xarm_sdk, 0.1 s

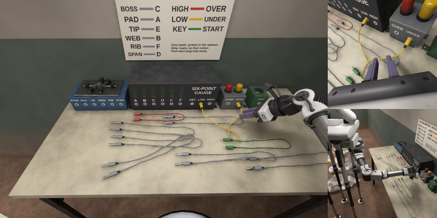R 819 -146 883, 29 59 -75, 90 -43 1, 22. Base. Head 20 44. Camera 248 28 1373, 68 24 -69, 34 -94 0
arm.set_servo_cartesian([819.5, -146.0, 883.2, 178.9, -41.2, 65.2])
arm.set_gripper_position(174)
base.move(0.0, 0.0, 0.0)
head.move(19.6, 43.6)

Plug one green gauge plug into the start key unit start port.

arm.set_servo_cartesian([800.3, -146.2, 882.1, 179.3, -41.4, 74.2])
base.move(0.1, 0.0, 0.0)
